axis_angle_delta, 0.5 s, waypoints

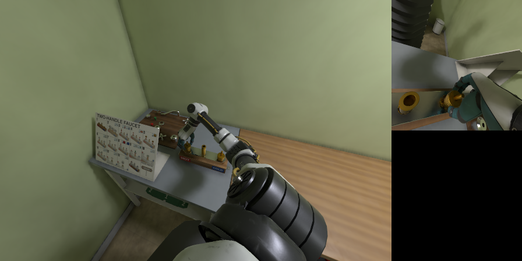R 430 -415 103, 0 -1 -100, 19 98 -1, 34, tips 15 21 124, 24 70 125, 7 71 125, -10 40 65, -21 40 59. Base. Head -48 42. Camera 49 -67 689, 50 -55 -67, -74 -67 0

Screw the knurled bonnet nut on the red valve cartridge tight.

position: -0.2 -0.1 0.0; rotation: 0.00 -0.01 -1.00 47.7; gripper: 1.8; thumb: 0.2 2.0 -0.5; index: -0.1 -1.2 -0.3; middle: -0.1 -0.9 -0.3; ring: 0.0 0.0 -0.6; little: 0.1 0.0 -0.5
base: 0.0 0.0 0.0
head: 0.1 0.0
